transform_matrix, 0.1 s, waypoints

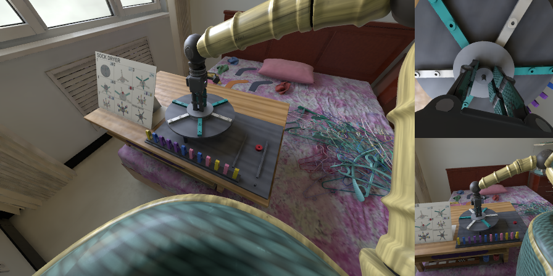R 610 267 129, 0 -1 -100, -100 -9 0, 32. Camera 122 29 523, 60 25 -76, 38 -93 0
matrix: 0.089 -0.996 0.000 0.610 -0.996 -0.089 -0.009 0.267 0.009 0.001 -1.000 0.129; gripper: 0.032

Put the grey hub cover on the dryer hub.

matrix: 0.089 -0.996 -0.001 0.610 -0.996 -0.089 -0.002 0.267 0.002 0.001 -1.000 0.129; gripper: 0.046
